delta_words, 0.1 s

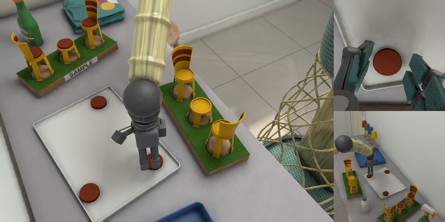R -49 743 466, 1 100 0, -16 0 99, 57. Base. Camera 797, 0 77 64, 100 0 0

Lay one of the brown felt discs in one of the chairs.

R left 2 down 20 close 1 B500500500
